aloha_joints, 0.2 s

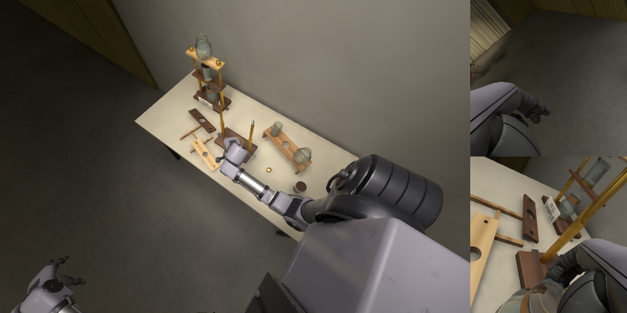R joints -5 -1 96 -27 -63 46, 439 -327 128, 0 0 -100, 76 -65 0, 47, tips 15 14 124, 23 76 125, 5 77 126, -13 69 122, -33 70 109. L joints 21 20 77 22 -62 -5, 592 425 195, 0 0 -100, -100 0 0, 96, tips 15 12 123, 26 -105 124, 5 -106 125, -16 -106 122, -40 -102 103. Torso joints 563. Base. Camera 195 -47 932, 23 -32 -92, -81 -59 0
[0.369, 0.355, 1.339, 0.389, -1.078, -0.091, 1.00, 0.015, 0.012, 0.123, 0.026, -0.105, 0.124, 0.005, -0.106, 0.125, -0.016, -0.106, 0.122, -0.040, -0.102, 0.103, -0.086, -0.023, 1.676, -0.471, -1.107, 0.810, 0.49, 0.015, 0.014, 0.124, 0.023, 0.076, 0.125, 0.005, 0.077, 0.126, -0.013, 0.069, 0.122, -0.033, 0.070, 0.109, 0.563, 0.000, 0.000, 0.000]

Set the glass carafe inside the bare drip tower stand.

[0.370, 0.355, 1.338, 0.389, -1.078, -0.091, 1.00, 0.015, 0.012, 0.123, 0.026, -0.105, 0.124, 0.005, -0.106, 0.125, -0.016, -0.106, 0.122, -0.040, -0.102, 0.103, -0.002, 0.009, 1.607, -0.509, -1.206, 0.961, 0.33, 0.016, 0.020, 0.123, 0.023, 0.073, 0.125, 0.005, 0.073, 0.125, -0.013, 0.069, 0.122, -0.033, 0.071, 0.109, 0.563, 0.000, 0.000, 0.000]
